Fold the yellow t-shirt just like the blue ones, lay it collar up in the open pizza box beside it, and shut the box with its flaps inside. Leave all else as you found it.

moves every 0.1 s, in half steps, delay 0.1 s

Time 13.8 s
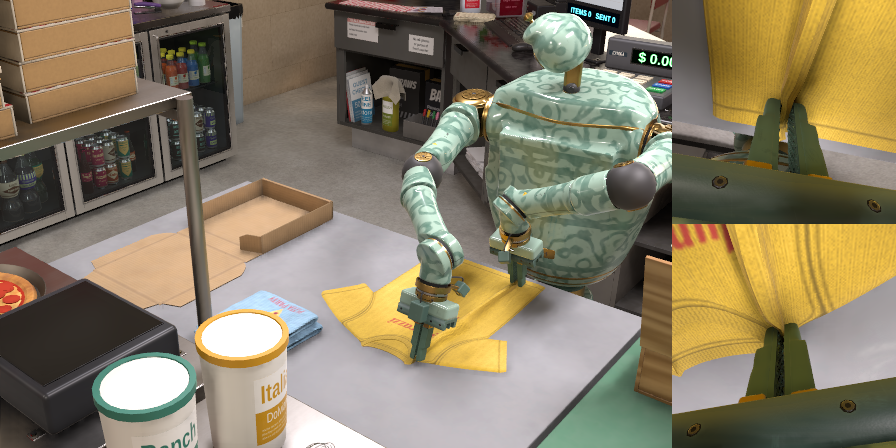C525 R539740593483597480576501435003e546674674 L603739667515597518424500565003e636654608

hold
hold
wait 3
R498498500 L500498498
R494488501 L499488496
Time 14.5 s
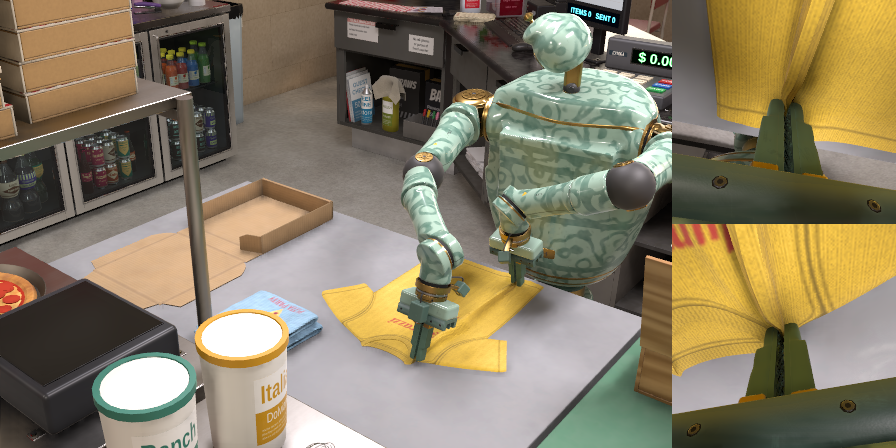C525 R539740593483597481576501435003e546674674 L603739667516597518424500565003e636654608

R490468502500502498500e487476505 L499468496500502500500
R487450505498506500500 L499450494500504500500
R485442505498508500500 L500444492500506500500
R482442504500508500500 L499442488500508500500
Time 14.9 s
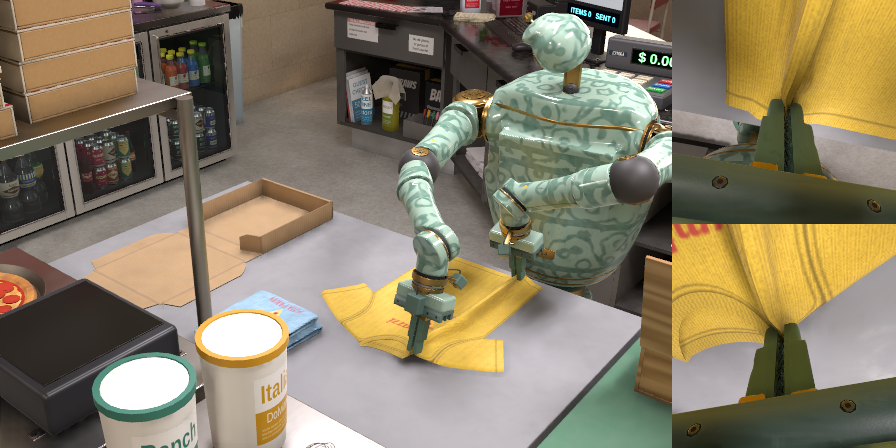C525 R536732593482596480574500433003e542668676 L602732666516597518426500567003e638647607

R479442505502508500500 L498442484500510498500
R479444507500508500500 L501442485500510498500
R479448509500510500500 L503450487500510500500
R482456510500510498500 L503458487500508500500
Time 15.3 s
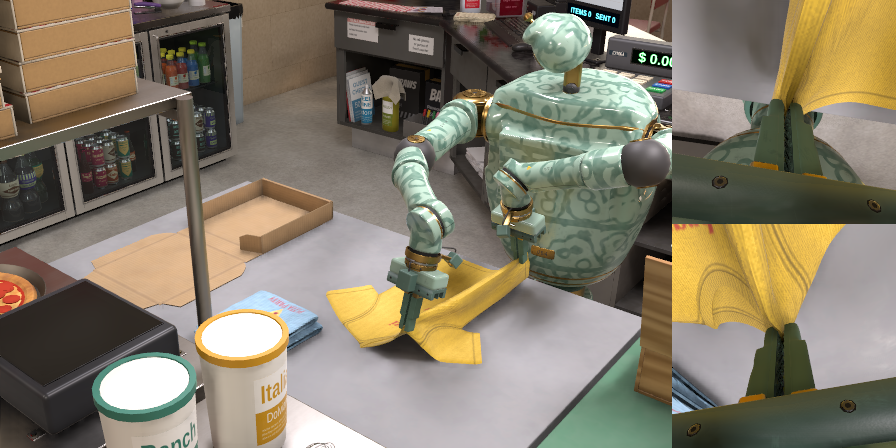C525 R532721594481596482570500429003e540662677 L602719663517597517430500572003e642639607

R485470507500508498500 L501470487500506498500
R493482504 L500482492500504498500
R496492501500502500500 L502492498
R500496500
